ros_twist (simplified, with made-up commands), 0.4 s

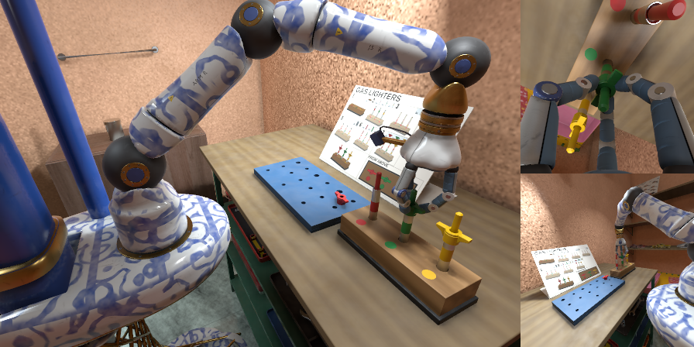R 529 -248 146, -7 4 -100, 100 1 -7, 17, tips 0 -19 146, 14 8 145, -12 7 145. Base. Camera 102 -544 456, 33 83 -45, 92 -40 -6

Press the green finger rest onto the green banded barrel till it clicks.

twist: {linear: {x: -0.001, y: -0.001, z: -0.043}, angular: {x: 0.00, y: 0.00, z: 0.00}}
gripper: {position: 0.016}
thumb: {thumb_x: 0.000, thumb_y: 0.011, thumb_z: -0.012}
index: {index_x: -0.012, index_y: -0.007, index_z: -0.015}
middle: {middle_x: 0.009, middle_y: -0.005, middle_z: -0.010}
cmd_vel: {linear: {x: 0.000, y: 0.000}, angular: {z: 0.000}}
